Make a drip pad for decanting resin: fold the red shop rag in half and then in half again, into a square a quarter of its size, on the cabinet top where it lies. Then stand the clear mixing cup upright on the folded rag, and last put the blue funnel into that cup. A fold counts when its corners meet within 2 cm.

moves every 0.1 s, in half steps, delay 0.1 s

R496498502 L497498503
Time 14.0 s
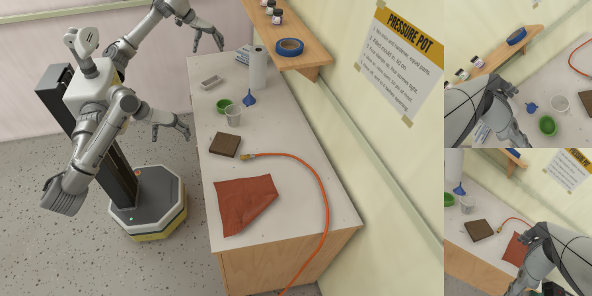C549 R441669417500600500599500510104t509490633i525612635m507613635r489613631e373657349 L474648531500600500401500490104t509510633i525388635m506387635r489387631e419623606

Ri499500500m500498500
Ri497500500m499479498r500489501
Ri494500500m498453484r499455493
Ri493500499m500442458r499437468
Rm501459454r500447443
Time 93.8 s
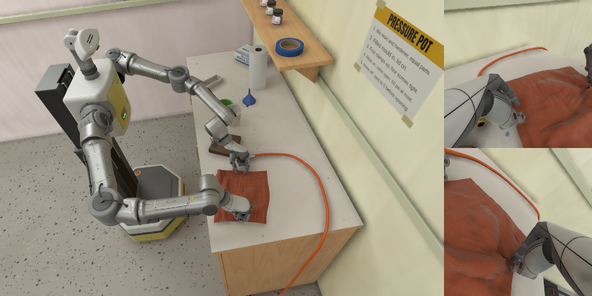C549 R504739368501599486600499498000t516538635i519552635m507548568r489547560e395684354 L504740424495590456400497506003t517458634i517423636m507453580r489457571e437679521

Rt505538482
Rt505538482 Lt501497500
Rt505538483
Rt505538483 Lt501497500
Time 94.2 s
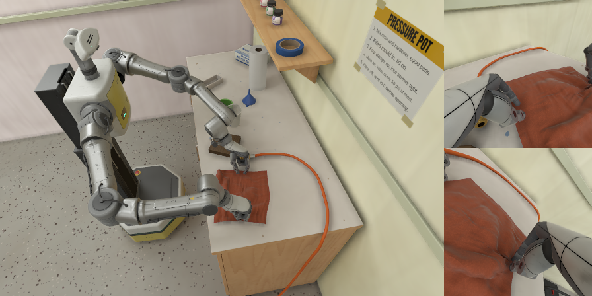C549 R504739368501599486600499498000t516538635i519552635m507548568r489547560e395684354 L504740424495590456400497506000t518454634i517423636m507453580r489457571e437679521

Rt505538482 Lt501497500
Rt505538482 Lt500495498i500507499m500500499r500500499
Rt505538482 Lt501483493i502520495m500500497r500500497
Rt505538483 Lt503473486i504532489m500500496
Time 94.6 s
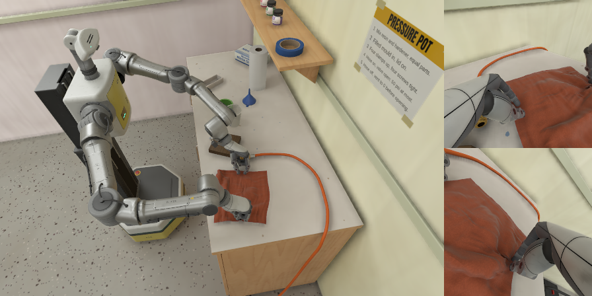C549 R504739368501599486600499498000t516538635i519552635m507548568r489547560e395684354 L504740424495590456400497506000t518450634i517423636m507453580r489457571e437679521

Rt505538482 Lt502475486i504529489m500500496r500500497
Rt505538482 Lt502477487m500500497r500500497
Rt505538482 Lt502478488m500500497r500500497
Rt505538482 Lt498509504i499497502m499500505r500500504
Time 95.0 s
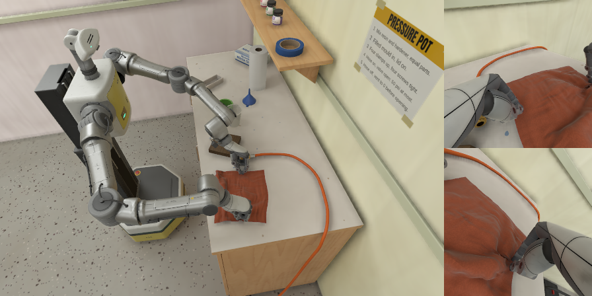C549 R504739368501599486600499498000t516538635i519552635m507548568r489547560e395684354 L504740424494590456400497506000t520442630i517433634m507453575r489457567e437679521

Rt505538483 Lt498508504i499499502
Rt505538483 Li500500501
Rt505538483i507467480 Li500502501
Rt505538482 L496508502i500503500
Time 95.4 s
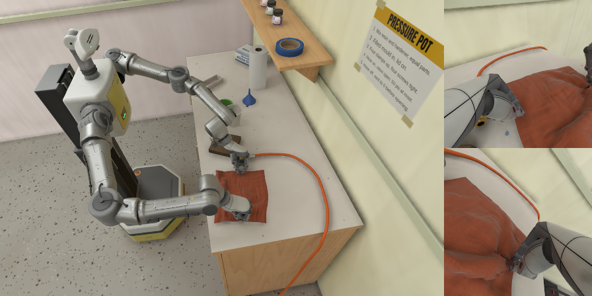C549 R504739368501599486600499498000t516538635i519552635m507548568r489547560e395684354 L504740424494590456400497506000t519449634i517433635m506454580r489457571e437679521

Rt505538482 L496508502i500503501
Rt505538482i507467480 Li500504500
Rt505538482 Li500505500
Rt505538482 Li500506500
Rt505538482 Li500507500
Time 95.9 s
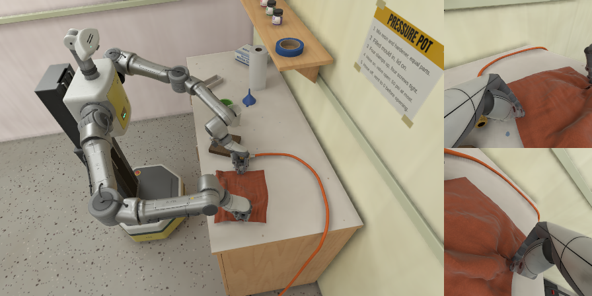C549 R504739368501599486600499498000t516538635i519552635m507548568r489547560e395684354 L504740424495590456400497506000t518450635i517436636m506453580r489457571e437679521

Rt505538482 L494508500i501508499
Rt505538482 Li501510498
Rt505538482 Li501510497
Rt505538482 Li501510497
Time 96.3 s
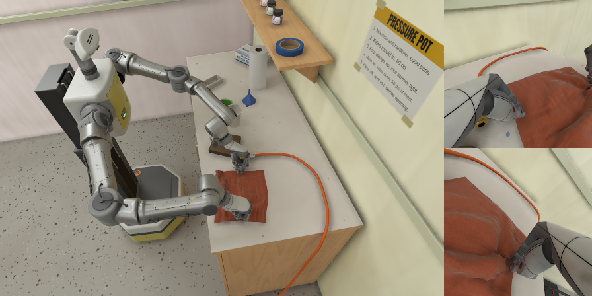C549 R504739368501599486600499498000t516538635i519552635m507548568r489547560e395684354 L504739424495590456400497506000t518452635i517439637m506453580r489457571e437679521

Rt505538482 Lt502485495i503518494m501500498r500500499
Rt505538482 L494506500t503472488i505529487m501500496r500500497
Rt505538482 L494506500t505464481i508536480
Rt505538482 Lt504464482i507536480m500500497r500500497
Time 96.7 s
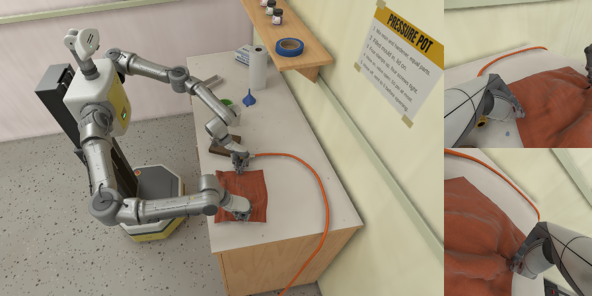C549 R504739368501599486600499498000t516538635i519552635m507548568r489547560e395684354 L504740424494590456400497506000t518452635i518442636m507453578r489456570e437679521

Rt505538482 Lt504465482m500500497r500500497
Rt505538482 L496508502t504465482m500500497r500500497
Rt505538482 Lt504465482m500500497r500500497
Rt505538482 Lt504465482m500500497r500499497
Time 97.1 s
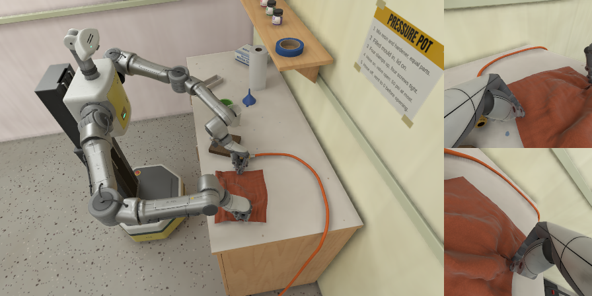C549 R504739368501599486600499498000t516538635i519552635m507548568r489547560e395684354 L504740424494590456400497506000t518451635i518442636m507453574r489456566e437679521

Rt505538482 Lt504465482m500500497r500499497
Rt505538482 Lt504465482m500500497r500499497
Rt505538482 Lt504465482m500499497
Rt505538482 Lt504465482r500499498
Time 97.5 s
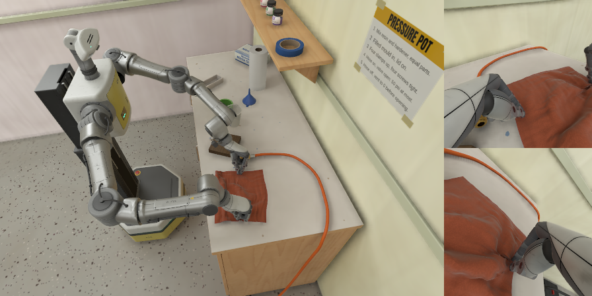C549 R504739368501599486600499498000t516538635i519552635m507548568r489547560e395684354 L504740424494590456400497506000t518451635i518442636m507453570r489455562e437679521

Rt505538482 Lt504465482m500499498
Rt505538482 Lt504465482m500499499r500498499
Rt505538482 Lt504465482
Rt505538482 Lt504465482
Rt505538482 Lt504465482
Rt505538482 L497500500500500500500t503471486i506531485m500500501r500501501
Rt505538482 L496502502t499497497i501504497m500501505r500502505
Rt505538482 L496502502502500501500t495527501i499475501m500501509r500501507
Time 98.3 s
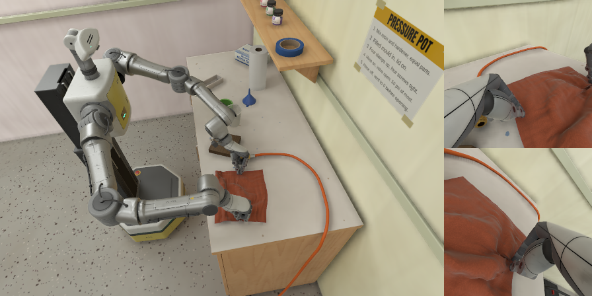C549 R504739368501599486600499498000t516538635i519552635m507548568r489547560e395684354 L504740424494590456400497506000t518451635i518442636m507451568r489453560e437679521

Rt505538482 L496498502t494536500i498469500m499499508r500502509
Rt505538482 L496494502t494534500i498470500m500500503r500502507
Rt505538482 L497492503t496525497i499473497m500500502
Rt505538482 L497490503t499509498i500482496m500501504
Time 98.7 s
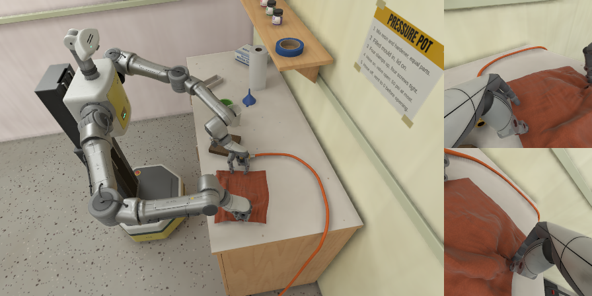C549 R504739368501599486600499498000t516538635i519552635m507548568r489547560e395684354 L504739424494590457400496506033t513483635i516416636m507452576r489456570e437678521

Rt505538482 L496488502500498500500t500503499i500495499
Rt505538482 L494490500i500504501
Rt505538482 L492492501i500507502
Rt505538482 L492494501503498500500
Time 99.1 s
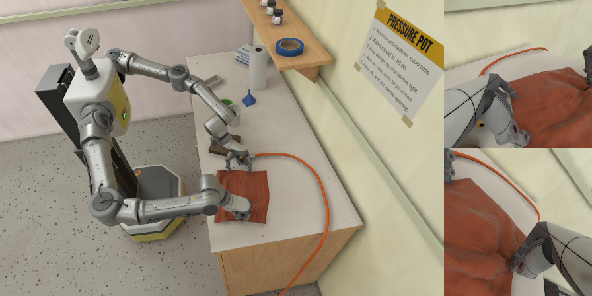C549 R504739368501599486600499498000t516538635i519552635m507548568r489547560e395684354 L503737424494590457400496505048t512492633i516403634m507453580r489457571e437677522

Rt505538482 L490494502503496500500
Rt505538482 L489496501
Rt505538482 L490498502500496500500
Rt505538482 L492500501503496500500
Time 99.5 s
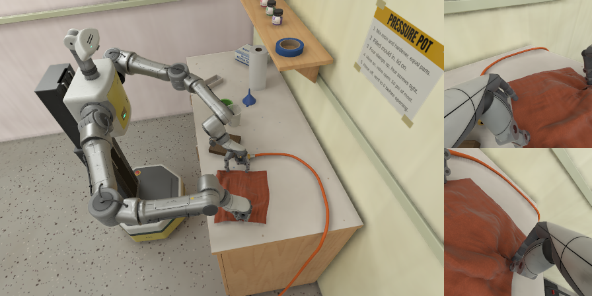C549 R504739368501599486600499498000t516538635i519552635m507548568r489547560e395684354 L502737424495590458400496504046t512492634i516407635m507453580r489457571e437675522

Rt505538482 L489500501
Rt505538482 L489500501503498500500
Rt505538482 L490500502500496500500
Rt505538482 L492500501500496500500
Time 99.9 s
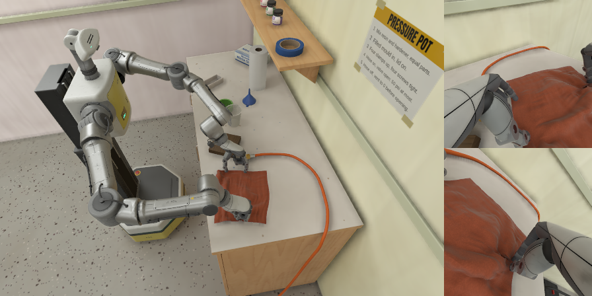C549 R504739368501599486600499498000t516538635i519552635m507548568r489547560e395684354 L500737424496591459400497501046t512492634i516407635m507453580r489457571e437673521

Rt505538482 L492500501
Rt505538482 L492498501503498500500
Rt505538482
Rt505538482 L496500502
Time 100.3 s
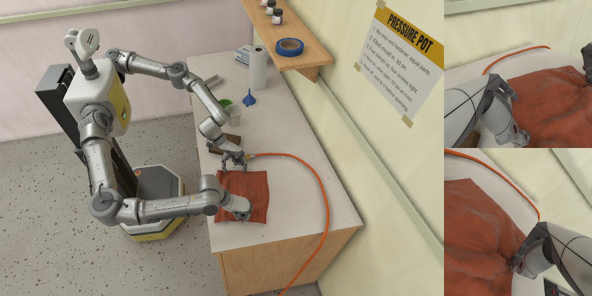C549 R504739368501599486600499498000t516538635i519552635m507548568r489547560e395684354 L499737423497591459400497499046t512492634i516407635m507453580r489457571e437672521

Rt505538482
Rt505538482
Rt505538482
Rt505538482
Rt505538482 L504498501497502500500
Rt505538482 L514500502496506499500
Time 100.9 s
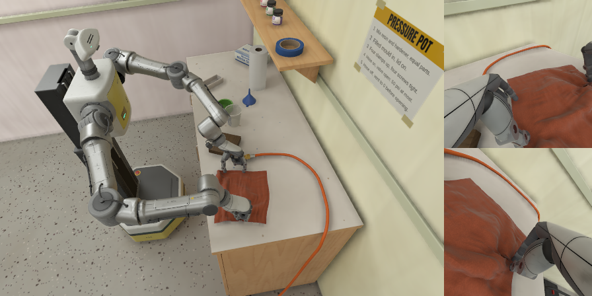C549 R504739368501599486600499498000t516538635i519552635m507548568r489547560e395684354 L499737424497592460400497499046t512492634i516407635m507453580r489457571e437672521

Rt505538482 L521504502494506498500
Rt505538482 L519508503494506498500
Rt505538482 L512508502496504499500
Rt505538482
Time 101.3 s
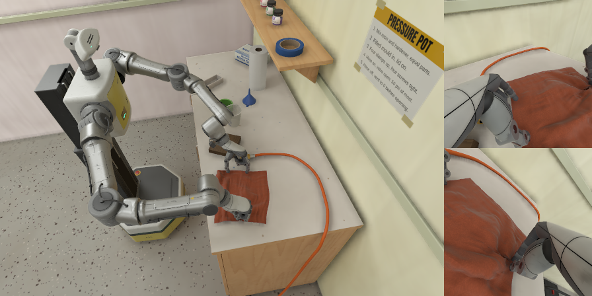C549 R504739368501599486600499498000t516538635i519552635m507548568r489547560e395684354 L503738423496590457400497503046t512492634i516407635m507453580r489457571e437676521

Rt505538482
Rt505538482
Rt505538482
Rt505538482 L500502503
Rt505538482 L499506504500502500500
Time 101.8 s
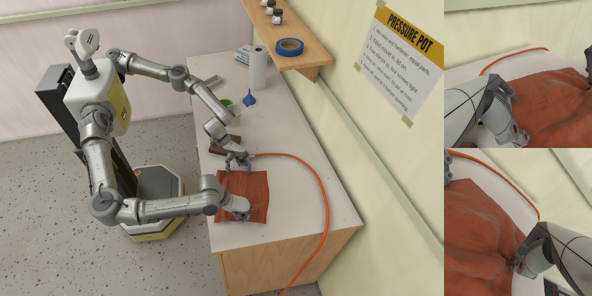C549 R504739368501599486600499498000t516538635i519552635m507548568r489547560e395684354 L503739423496590456400498503046t512492634i516407635m507453580r489457571e437677521

Rt505538482 L497508503
Rt505538482 L497506503
Rt505538482 Lt500499500
Rt505538482 L499508502
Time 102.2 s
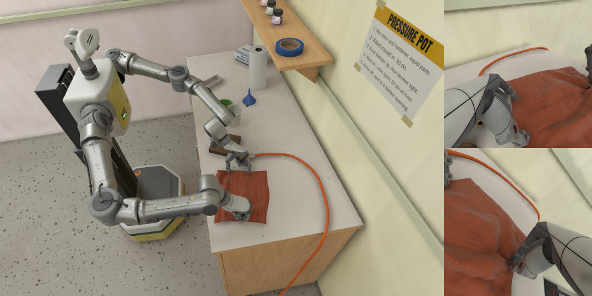C549 R504739368501599486600499498000t516538635i519552635m507548568r489547560e395684354 L504740424496590456400498504046t512491633i517407635m507453580r489457571e437678521

Rt505538482 Lt500499501
Rt505538482
Rt505538482 Li499500500
Rt505538482
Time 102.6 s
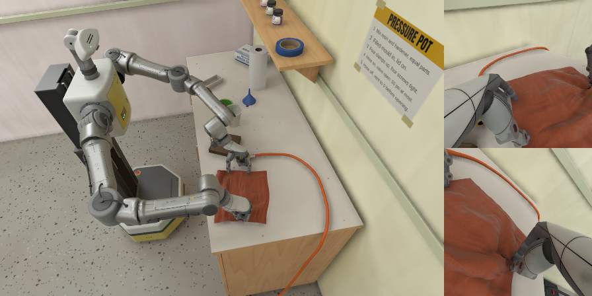C549 R504739368501599486600499498000t516538635i519552635m507548568r489547560e395684354 L504740424496590456400497504046t512492634i517407635m507453580r489457571e437678521

Rt505538482 Lt500498500i500504500m500500499
Rt505538482 Lt500494500i500509500m500500497r500499497
Rt505538482 Lt500490500i500512500m500500496r500500497
Rt505538482 L496506502t500490500r500500497
Rt505538482 Lt500492500i500506500m500500497r500500497
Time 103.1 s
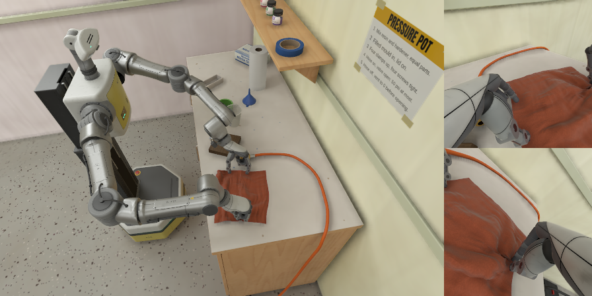C549 R504739368501599486600499498000t516538635i519552635m507548568r489547560e395684354 L504739424496590456400497504038t512489634i517416635m507453577r489457569e437678521

Rt505538482 Lm500500497r500500497
Rt505538482 Lm500500497r500500497
Rt505538482 Lt500496500i499500500r500499498
Rt505538482 Lr500499500
Rt505538482 Lt501493499i500503499m500500502r500499502
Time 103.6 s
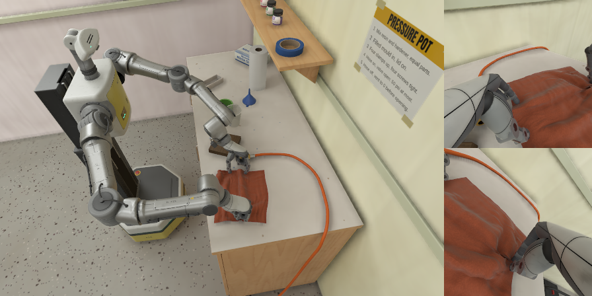C549 R504739368501599486600499498000t516538635i519552635m507548568r489547560e395684354 L503739424496590456400497504037t512488634i517417635m507453573r489456565e437678521

Rt505538482 L499508502t501482498i501514498m500500501r500500501
Rt505538482 Lt503470494i503526494m500500499r500500499
Rt505538482 Lt503464491i503530491m500500497r500499497
Rt505538482 Lt502470491i503524491m500500497
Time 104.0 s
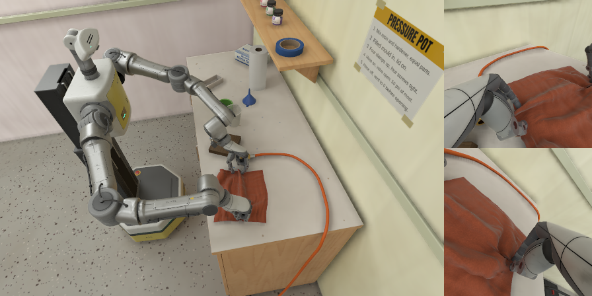C549 R504739368501599486600499498000t516538635i519552635m507548568r489547560e395684354 L504740424495590456400497504007t516467631i519437632m507453573r489455565e437678521

Rt505538482 L497502500t500486496i501512496m500500497r500499497
Rt505538482 Lt499494500i501504500m500500497r500499497
Rt505538482 L499504502t499498501i500501501m500500497
Rt505538482 L497506500t499494499i501505499m500499498r500499498
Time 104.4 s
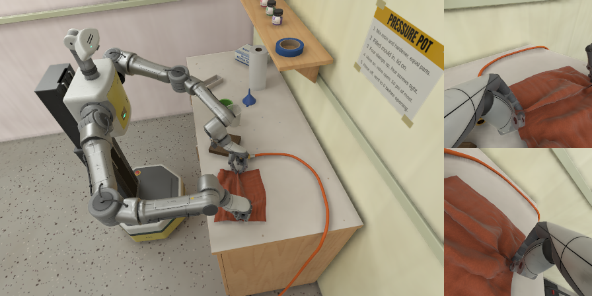C549 R504739368501599486600499498000t516538635i519552635m507548568r489547560e395684354 L504740424496590456400498504000t517459631i519443631m507453569r489454561e437678521

Rt505538482 L497508500t500490497i501508497
Rt505538482 Lt500487495i502512495
Rt505538482 Lt501484493i503516493
Rt505538482 Lt501480491i503519491
Rt505538482 Lt501480491i502520490
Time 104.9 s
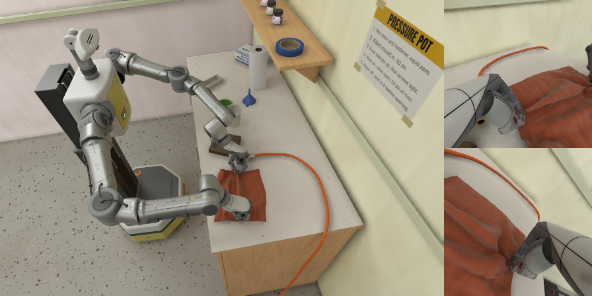C549 R504739368501599486600499498000t516538635i519552635m507548568r489547560e395684354 L504740424496590456400497504000t517458631i520443632m507452568r489453560e437678521

Rt505538482 Lt501480491
Rt505538482 Lt501478491i501522489
Rt505538482 L497506500t502478491
Rt505538482 Lt502477490
Rt505538482 Lt502477490i504524489
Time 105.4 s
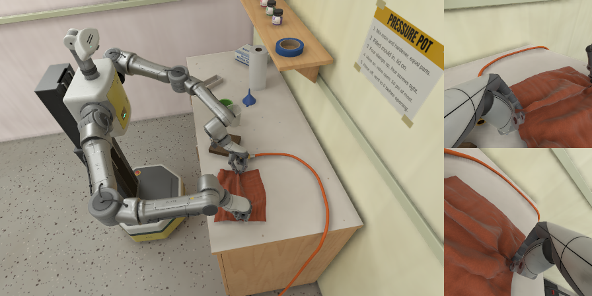C549 R504739368501599486600499498000t516538635i519552635m507548568r489547560e395684354 L504740424496590456400497504000t517458631i519443632m507452568r489453560e437678521

Rt505538482 L497508500t502477490
Rt505538482 Lt502476490i504524488
Rt505538482 L494508500t503474489i505524487
Rt505538482 Lt503474489
Rt505538482 Lt503474488i505525487
Rt505538482 Lt503474488
Rt505538482 Lt503474488
Rt505538482 Lt503473489
Rt505538482 Lt503473489
Rt505538482 Lt503473488
R500504500t505538482 L497504500t503473488i505527486
R502488501t505538482 L500490500t503473488
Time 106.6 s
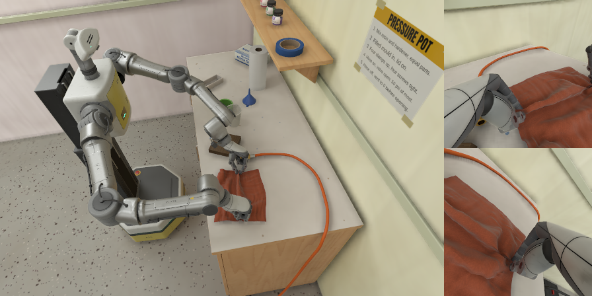C549 R504739368501599486600499498000t516538635i519552635m507548568r489547560e395684354 L504740424496590456400498504000t517458632i518443634m507452568r489453560e437678521

R507470501t505538482 L504472501t503473488
R513448503501500496500t505538482 L507452504500498497500t502475489i504524488
R519436508501500490500t504530488i505474486 L512440508499498492500t501483494i502517493m500499499
R529430509500500484500t502522493i503482492m500501499r500500499 L518434510500496484500t501489497i502511496
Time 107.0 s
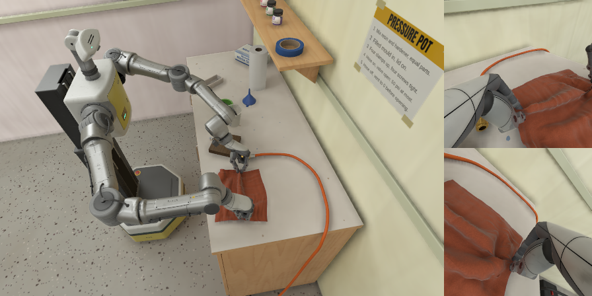C549 R506735367501599486600498498000t516538635i519552635m507548568r489547560e396682354 L506736424496590456400498504000t517459633i519443634m507452568r489453560e437675521

R542430509501498480500t503520494i503484493 L528430510502494479500t501488496i502511496
R550434509501498477500t503521494 L535430511502494473500t501487496i502512496
R552434510502498476500t502521493i503483493r500500501 L538432511500494472500t501487496
R552432510504498474500t503523492i504481492m500499501 L538434511500494472500t501487495i502512495m500501501
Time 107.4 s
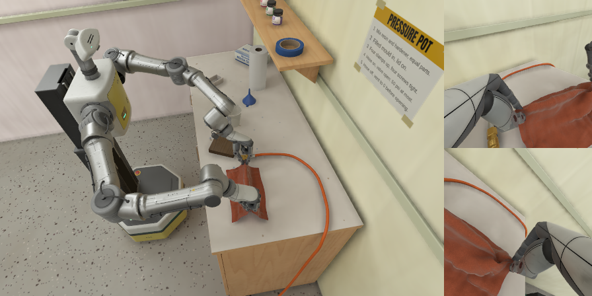C549 R515721369514598487599486499000t516537636i518552635m507549567r489547559e399680356 L512722425511590457401512501000t517460633i518443634m507451567r489453560e437666522

R549436510504498474500t503527490i504478489e522492511 L535436511502492473500t501486495i502512495e489478483
R539450510501498477500t504530488i505476488e521486510 L526448509501494477500t502484494i503514494e493492486
R526462506500498484500t504534486i505473485e515490507 L516464509501496483500t502484494e497506495
R512478505t504536484i506469482 L508482506t502481493i503517492
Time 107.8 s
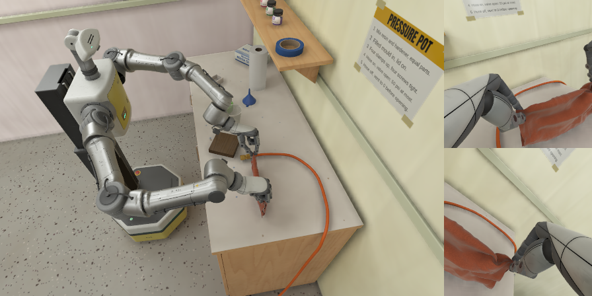C549 R527707371532594489595468500000t516538636i519552635m507548568r489547560e403677358 L522708427530586459405532496000t517460634i519444635m507452568r489453560e436659521

R503492503500500497500t503528489i504477488m500501499r500500499 Lt501486496i501513495
R497498503500500497500t503521493i503483493 Lt501486496
R496498502t503521493 Lt501486496
Rt502521493 Lt501485495
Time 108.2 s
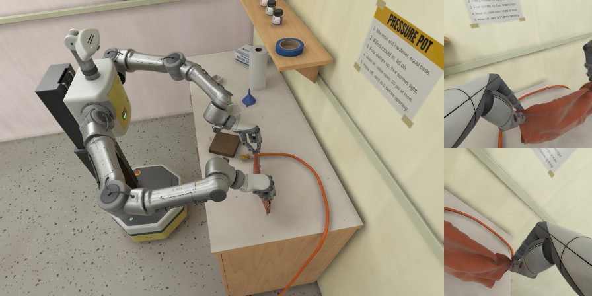C549 R529706371534594490594466500000t516538635i519553635m507549567r489547560e403677358 L523707427532586460406534496000t517459634i519443635m507452568r489453560e436660521

Rt503522493 Lt501485495i501514494
Rt503522493m500499501r500500501 Lt501485495
Rt503522493 Lt501485495
Rt503522493 L493496505t501485495
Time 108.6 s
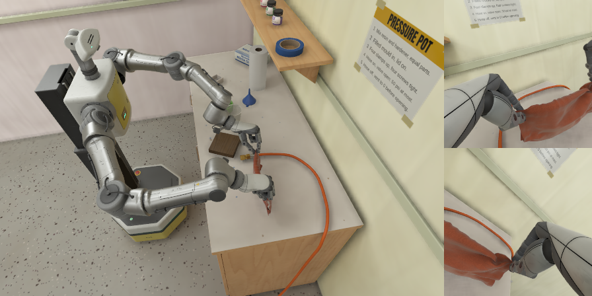C549 R528706371534593490594466500000t516537636i518552635m507549567r489547560e403677358 L523707427533586460406534496000t517459634i518443635m507452568r489453560e436660521

Rt503522493 Lt501485495
Rt503522493 Lt501485495
Rt503522493 Lt501485495
Rt503522493 Lt501485495
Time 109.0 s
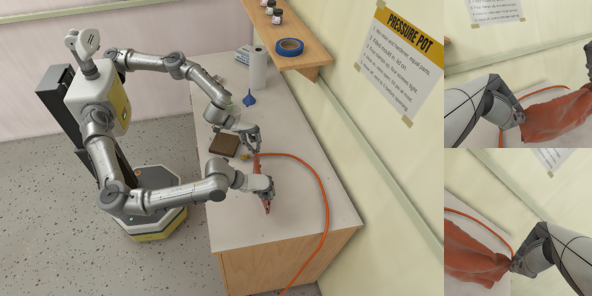C549 R528706371534593490594466500000t516537636i518552635m507548568r489547560e403677357 L522707428533585460406534496000t517459634i518443635m507452568r489453560e436659521

Rt503522493 Lt501485495
Rt503522493 Lt501485495
Rt503522493 Lt501485495
Rt503522493 Lt501485495
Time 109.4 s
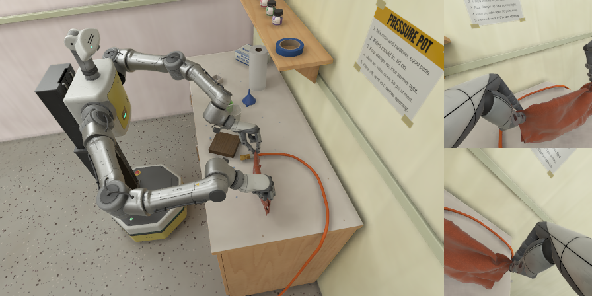C549 R528706371534593490594466500000t516537636i518552635m507548568r489547560e403677357 L522707427532586460406534496000t517459634i518443635m507452568r489453560e436659521

Rt503522493 Lt501485495
Rt503522493 Lt501485495
R495504503t503522493 L495504503t501485495
R489514504t503522493 L492516504498500499500t501485495
R482530503499500502500t503522493 L483532501t501485495
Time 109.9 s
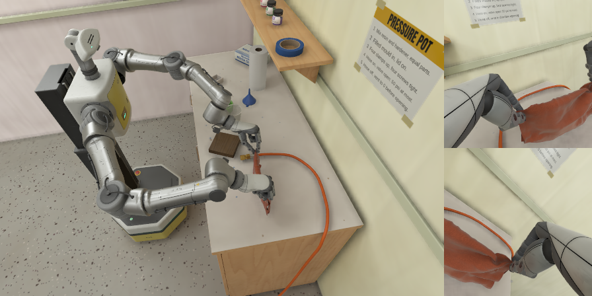C549 R528706371534593490594466500000t516537636i518552635m507548568r489547560e403677357 L522707427532586460406534496000t517459634i518443635m507452568r489453560e436659521

R473544501t503522493 L473546501t501485495
R462552499t503522493 L462552499t501485495
R450550497t503522493 L452550498t501485495
R443546496t503522493 L444544498t501485495e504520508
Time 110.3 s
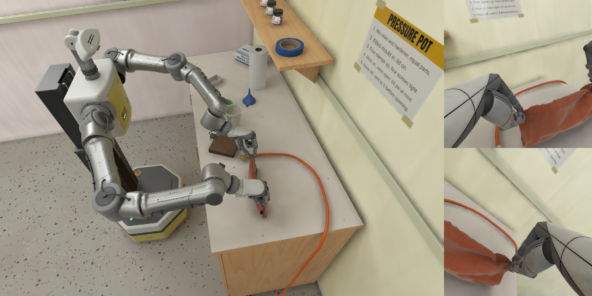C549 R523715371534594489594466500000t516537636i518552635m507548568r489547560e398678355 L518717427533585459406534496000t517459634i518443635m507452568r489453560e437662522

R440542496t503522493 L442542498t501485495e505526507
R444540498t503522493 L443540499t501485495e503524503
R450540497t503522493 L447538497t501485495
R454534498t503522493 L453532497t501485495
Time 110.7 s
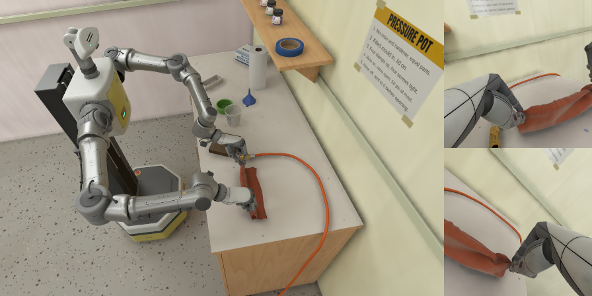C549 R512725370534593489594466501000t516537636i518552635m507548568r489547560e388674351 L507726426533585459406535496000t517459634i518443635m507452568r489453560e438665525

R457530498t503522493 L456530497t501485495
R457530498t503522493 L456528499t501485495
R457530498t503522493 L456526499t501485495e502532501
R460530498t503522493 L459524499t501485495e502540504
